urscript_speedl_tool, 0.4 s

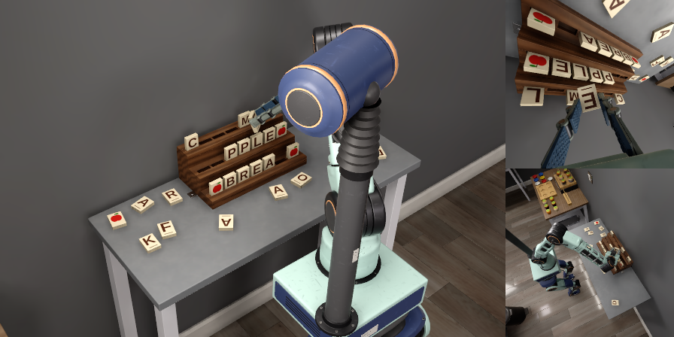R 22 1055 1577, -73 66 16, -21 0 -98, 39. Base. Camera 1245, 0 62 78, 100 0 0

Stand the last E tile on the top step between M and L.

speedl(in_tool([0.010, -0.108, -0.011, 0.96, -0.59, 0.65]), a=5)
rq_move(200)
set_base([0.000, 0.000, 0.000])
